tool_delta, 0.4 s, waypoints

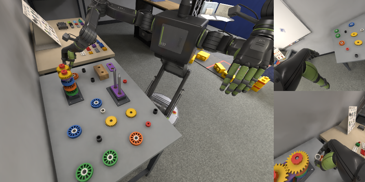R -355 439 600, -22 91 -35, -86 0 51, 8, tips 15 30 124, 15 63 125, 7 43 67, -10 40 60, -20 38 54. L 324 257 331, 0 100 0, 57 0 82, 96, tips 15 12 123, 21 -106 124, 4 -106 125, -13 -107 122, -28 -104 102. Base. Camera 565, 5 71 70, 100 -7 0

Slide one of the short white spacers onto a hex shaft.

R486374421497499507492t500507498i501494499m500500500r500500500l500501500 L500500500500500500500
